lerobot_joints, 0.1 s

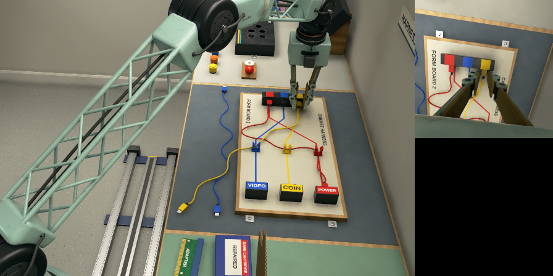R joints 40 57 53 0 70 -40, 812 -667 61, 1 -1 -100, -1 -100 1, 24. Torso joints 17. Base. Camera -484 -444 978, 76 5 -65, 8 -100 1
{"j1.pos": 40.4, "j2.pos": 56.5, "j3.pos": 53.3, "j4.pos": -0.2, "j5.pos": 69.7, "j6.pos": -40.0, "grip.pos": 13, "t1.pos": 17.1, "forward.pos": 0.0, "left.pos": 0.0, "turn_left.pos": 0.0}

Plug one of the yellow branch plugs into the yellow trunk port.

{"j1.pos": 40.4, "j2.pos": 56.7, "j3.pos": 53.0, "j4.pos": -0.1, "j5.pos": 70.0, "j6.pos": -40.0, "grip.pos": 15, "t1.pos": 17.1, "forward.pos": 0.0, "left.pos": 0.0, "turn_left.pos": 0.0}
